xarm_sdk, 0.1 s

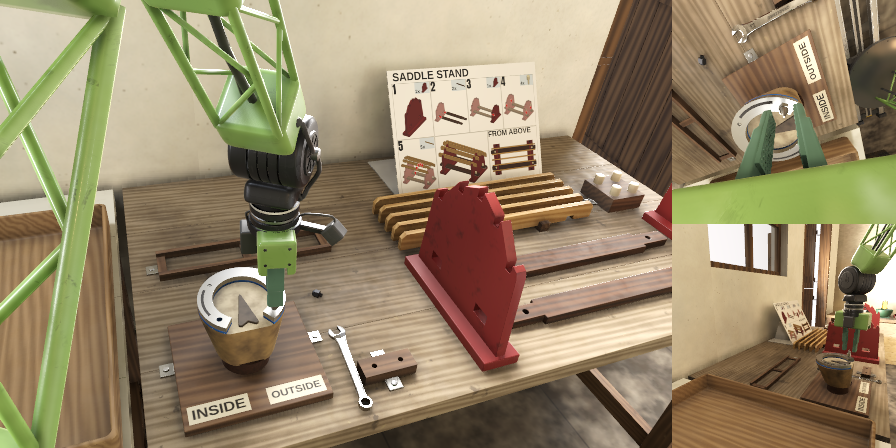R 711 34 149, 0 0 -100, -90 -44 0, 25. Base. Camera 173 -189 692, 79 21 -57, 30 -95 7
arm.set_servo_cartesian([710.7, 33.5, 149.3, 180.0, -0.2, -63.7])
arm.set_gripper_position(202)
base.move(0.0, 0.0, 0.0)

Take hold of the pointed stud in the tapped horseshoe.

arm.set_servo_cartesian([710.6, 34.0, 135.4, 180.1, 0.0, -68.8])
base.move(0.0, -0.1, 0.0)
